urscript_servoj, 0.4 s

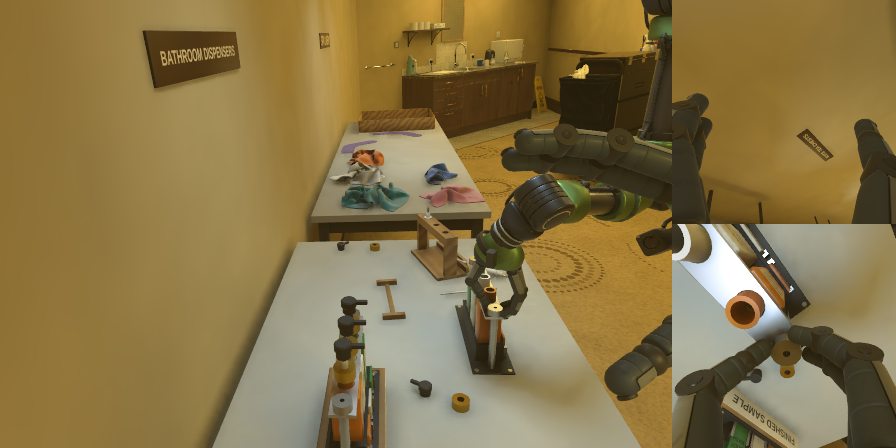R joints -37 -3 106 -37 -88 -114, 423 -42 148, -1 0 -100, -84 54 1, 20, tips 0 -19 143, 12 12 144, -12 24 146. L joints 35 3 141 -11 -87 -46, 512 496 521, 96 28 -8, -25 64 -73, 126, tips 0 75 145, 12 -74 147, -12 -74 147. Torso joints 788. Base. Camera 626 766 653, 11 -92 -37, -99 -10 -7
servoj([-0.6515, -0.0593, 1.8532, -0.6459, -1.5341, -1.9847]) # right
rq_move(215) # right
set_thumb([0.000, -0.019, 0.143]) # right
set_index([0.012, 0.012, 0.144]) # right
set_middle([-0.012, 0.024, 0.146]) # right
servoj([0.6154, 0.0445, 2.4677, -0.1848, -1.5103, -0.8081]) # left
rq_move(0) # left
set_thumb([0.000, 0.075, 0.145]) # left
set_index([0.012, -0.074, 0.147]) # left
set_middle([-0.012, -0.074, 0.147]) # left
set_torso([0.788])
set_base([0.000, 0.000, 0.0000])

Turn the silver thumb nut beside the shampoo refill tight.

servoj([-0.6444, -0.0818, 1.8785, -0.5822, -1.3995, -2.1599]) # right
rq_move(240) # right
set_thumb([0.000, -0.017, 0.143]) # right
set_index([0.012, 0.012, 0.143]) # right
set_middle([-0.012, 0.023, 0.146]) # right
servoj([0.6163, 0.0466, 2.4649, -0.1845, -1.5112, -0.8094]) # left
set_base([0.000, 0.000, 0.0002])
